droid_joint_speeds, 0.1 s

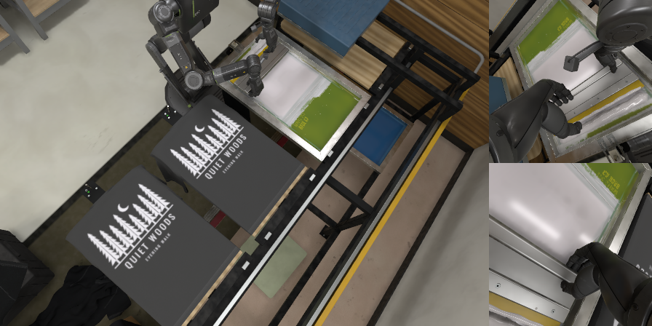R joints 54 15 -51 86 42 -104 48, 479 -61 33, -45 0 -89, 89 1 -45, 30, tips 15 23 124, 21 67 125, 4 68 125, -13 66 121, -27 66 109. L joints 107 33 -98 110 89 -83 77, 409 86 183, -39 0 -92, -92 -1 39, 51, tips 15 -14 124, 21 -80 125, 4 -80 125, -13 -81 121, -27 -82 109. Torso joints 321. Base. Camera 957 -932 1568, -14 31 -94, 77 63 9

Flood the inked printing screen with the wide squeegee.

[0.00, 0.00, 0.00, 0.00, 0.00, 0.00, 0.00, 0.85, -0.005, -0.017, 0.009, 0.000, 0.000, 0.000, 0.000, 0.000, 0.000, 0.000, 0.000, 0.000, -0.001, -0.010, 0.000, 0.00, 0.00, 0.00, 0.00, 0.00, 0.00, 0.00, 0.47, 0.000, 0.000, 0.000, 0.000, 0.000, 0.000, 0.000, 0.000, 0.000, 0.000, 0.000, 0.000, 0.000, 0.000, 0.000, 0.000, 0.000, 0.000, 0.00]
